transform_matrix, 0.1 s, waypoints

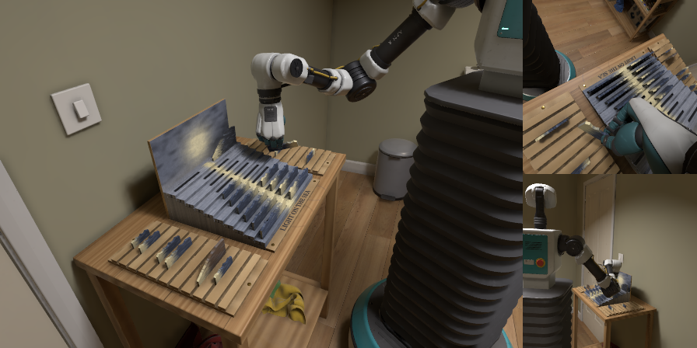R 371 -407 944, -34 -36 -87, 54 68 -49, 0, tips 15 36 125, 17 52 126, 7 44 65, -10 42 58, -22 41 52. Base. Camera 853 284 1354, -44 -73 -52, -84 54 -6
matrix: -0.771 0.541 -0.336 0.371 0.636 0.684 -0.358 -0.407 0.036 -0.490 -0.871 0.944; gripper: 0.000; thumb: 0.015 0.036 0.125; index: 0.017 0.052 0.126; middle: 0.007 0.044 0.065; ring: -0.010 0.042 0.058; little: -0.022 0.041 0.052
base: 0.000 0.000 0.000

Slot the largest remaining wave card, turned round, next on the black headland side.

matrix: -0.295 0.871 -0.392 0.404 0.935 0.178 -0.308 -0.393 -0.198 -0.457 -0.867 0.957; thumb: 0.016 0.047 0.122; index: 0.018 0.049 0.124; middle: 0.007 0.045 0.065; ring: -0.010 0.041 0.058; little: -0.021 0.041 0.052
